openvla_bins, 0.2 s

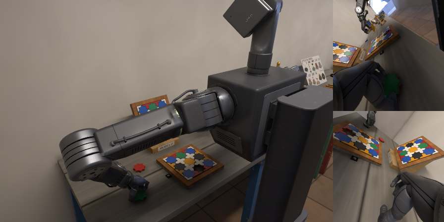R 268 103 1286, 1 91 41, -99 5 -10, 31, tips 13 9 92, 13 70 92, 6 36 62, -8 34 56, -18 33 50. L -108 341 907, 0 91 42, -60 34 -72, 28, tips 13 -11 91, 13 -67 91, 5 -36 62, -8 -34 55, -18 -33 50. Base. Camera 695, 0 -91 -41

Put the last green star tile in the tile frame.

128 128 128 128 128 128 99 128 128 128 128 128 128 128 128 128 128 128 128 128 128 128 128 128 128 128 128 128 77 128 126 128 128 128 128 128 128 128 128 128 128 128 128 128 128 128 128
